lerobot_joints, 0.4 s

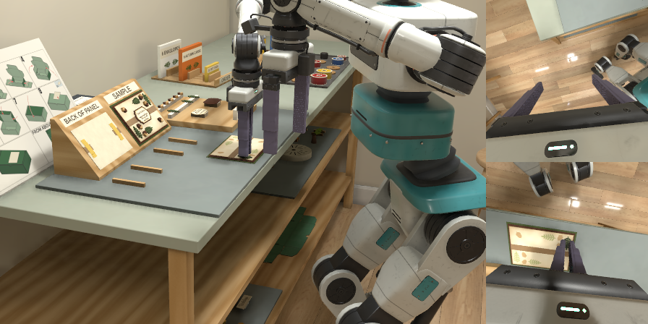R joints 103 22 -108 104 -82 75 -73, 411 -56 34, 0 0 -100, 46 89 0, 10. L joints 120 67 -97 107 -73 106 6, 400 345 206, 0 0 -100, -57 -82 0, 126. Torso joints 286. Base. Camera 671 1548 626, -15 -92 -36, -99 15 2
{"right_j1.pos": 102.6, "right_j2.pos": 21.6, "right_j3.pos": -107.6, "right_j4.pos": 104.3, "right_j5.pos": -81.6, "right_j6.pos": 74.8, "right_j7.pos": -73.1, "right_grip.pos": 8, "left_j1.pos": 119.9, "left_j2.pos": 67.1, "left_j3.pos": -97.4, "left_j4.pos": 106.7, "left_j5.pos": -73.0, "left_j6.pos": 106.0, "left_j7.pos": 6.2, "left_grip.pos": 99, "t1.pos": 285.9, "forward.pos": 0.0, "left.pos": 0.0, "turn_left.pos": 0.0}

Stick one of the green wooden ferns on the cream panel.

{"right_j1.pos": 102.2, "right_j2.pos": 21.5, "right_j3.pos": -107.9, "right_j4.pos": 104.2, "right_j5.pos": -82.0, "right_j6.pos": 74.5, "right_j7.pos": -73.0, "right_grip.pos": 0, "left_j1.pos": 119.9, "left_j2.pos": 67.1, "left_j3.pos": -97.4, "left_j4.pos": 106.7, "left_j5.pos": -73.0, "left_j6.pos": 106.0, "left_j7.pos": 6.2, "left_grip.pos": 99, "t1.pos": 285.9, "forward.pos": 0.0, "left.pos": 0.0, "turn_left.pos": 0.0}
